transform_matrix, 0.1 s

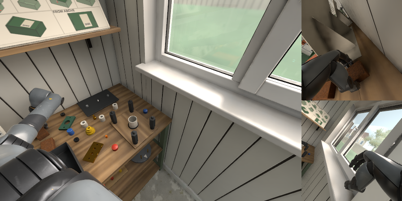R 363 -441 445, 43 37 -82, 64 52 57, 44, tips 16 16 123, 26 76 124, 6 77 125, -13 40 66. L 154 787 25, -1 0 -100, 100 -8 -1, 52, tips 17 -11 124, 26 -79 125, 6 -79 125, -13 -42 57. Base. Head 30 42. Camera 123 42 617, 64 37 -67, 50 -87 0
right matrix: -0.637 0.638 0.433 0.363 0.771 0.520 0.368 -0.441 0.010 0.568 -0.823 0.445; gripper: 0.044; thumb: 0.016 0.016 0.123; index: 0.026 0.076 0.124; middle: 0.006 0.077 0.125; ring: -0.013 0.040 0.066
left matrix: 0.085 0.996 -0.010 0.154 0.996 -0.085 -0.002 0.787 -0.003 -0.010 -1.000 0.025; gripper: 0.052; thumb: 0.017 -0.011 0.124; index: 0.026 -0.079 0.125; middle: 0.006 -0.079 0.125; ring: -0.013 -0.042 0.057
base: 0.000 0.000 0.000
head: 0.522 0.733

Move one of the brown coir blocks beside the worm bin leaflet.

right matrix: -0.637 0.638 0.433 0.362 0.771 0.520 0.368 -0.441 0.010 0.568 -0.823 0.445; index: 0.027 0.077 0.124; middle: 0.006 0.078 0.124; ring: -0.013 0.041 0.066
left matrix: 0.124 0.992 -0.018 0.160 0.992 -0.124 0.004 0.788 0.002 -0.019 -1.000 0.045; gripper: 0.066; thumb: 0.017 -0.003 0.124; index: 0.027 -0.087 0.125; middle: 0.006 -0.087 0.125; ring: -0.014 -0.041 0.062
